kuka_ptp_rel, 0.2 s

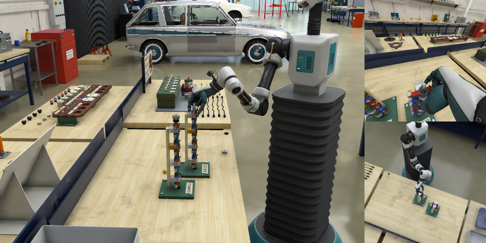R joints 30 1 98 -40 -99 89, 534 -351 1059, 50 -5 -87, -10 -99 0, 28, tips 16 17 124, 15 77 125, 6 43 69, -10 41 61, -22 40 55. Torso joints 411. Base. Camera 1919 645 1587, -75 -58 -32, -61 79 -1

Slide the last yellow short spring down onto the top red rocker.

GRIP(28.1)
SET_middle({middle_x 0.0, middle_y 0.4, middle_z 1.0})
SET_ring({ring_x 0.0, ring_y -0.4, ring_z 1.8})
